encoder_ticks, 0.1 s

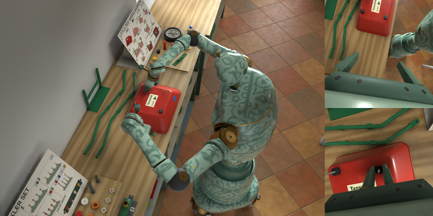R joints 107 27 -99 96 -132 91 44, 589 -105 925, 34 0 -94, 1 -100 0, 21. L joints 129 65 -94 99 -92 114 -89, 469 290 1107, 0 -43 -90, -100 1 0, 110. Torso joints 250. Base. Camera 139 1039 2391, 17 -57 -80, -96 -29 0
3266,2360,927,3138,549,3082,2548,21,3515,2793,976,3174,998,3343,1039,110,250,0,0,2048

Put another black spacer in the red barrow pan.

3266,2360,926,3138,549,3082,2549,36,3515,2792,976,3174,998,3343,1039,110,250,0,0,2048
